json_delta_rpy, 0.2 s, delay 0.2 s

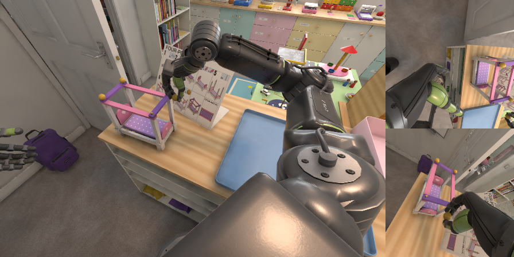R 469 -266 269, -1 0 -100, 98 21 -1, 17, tips 15 30 125, 24 63 125, 7 62 125, -10 42 58, -22 41 52. L 523 148 288, -19 -90 -40, -38 -31 87, 96, tips 15 12 123, 21 -106 124, 4 -106 125, -13 -107 122, -28 -104 102. Base. Head -37 49. Camera 85 -48 612, 52 -39 -76, -61 -80 0

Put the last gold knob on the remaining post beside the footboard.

{"right": {"position": {"x": 9.1, "y": 31.6, "z": -10.1}, "rotation": {"roll": 0.0, "pitch": 0.1, "yaw": -0.5}, "grip": 0.03}, "left": {"position": {"x": 0.0, "y": 0.8, "z": -0.1}}}
